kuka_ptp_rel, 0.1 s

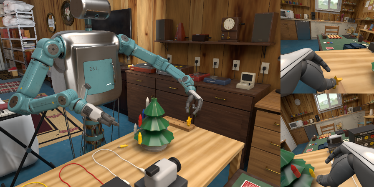R joints 2 36 -11 121 35 -44 69, 478 -185 981, 30 76 -57, 93 -37 0, 25, tips 15 19 124, 15 75 126, 6 44 74. L joints 47 52 -59 73 108 -26 7, 577 274 915, 7 -70 -71, -100 -9 -1, 12, tips 15 -27 124, 16 -66 125, 7 -43 74. Torso joints 369. Base. Camera 1116 -676 1345, -67 68 -29, 72 70 -2

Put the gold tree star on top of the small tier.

R: GRIP(24.3)
L: PTP_REL {A1 0.13, A2 -1.38, A3 1.55, A4 -3.47, A5 1.91, A6 -3.05, A7 -4.03}
L: GRIP(12.1)
